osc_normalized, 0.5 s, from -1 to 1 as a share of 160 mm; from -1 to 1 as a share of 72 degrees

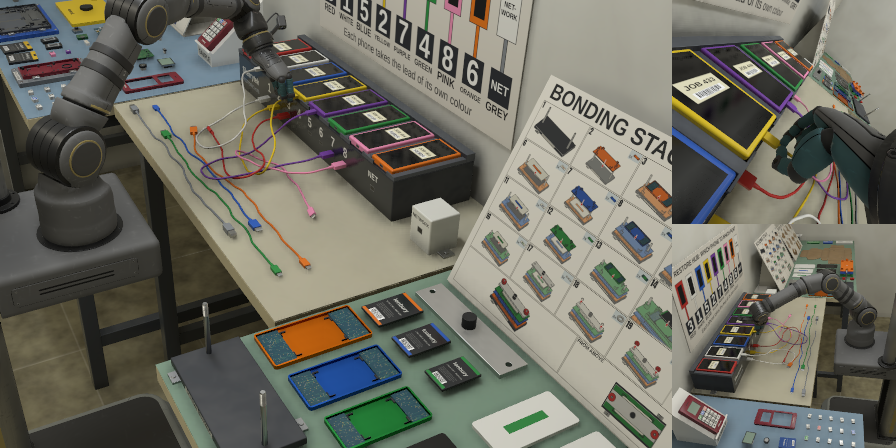R 534 140 86, 19 1 -98, 0 -100 -1, 0, tips 13 34 91, 16 45 92, 6 38 53. Base. Camera -145 -1317 802, 41 74 -54, 88 -47 2

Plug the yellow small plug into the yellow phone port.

[0.000, -0.001, -0.002, 0.000, 0.000, 0.000, 0.67, -0.022, -0.208, 0.091, -0.039, 0.200, 0.090, 0.000, -0.006, 0.040, 0.000, 0.000, 0.000]
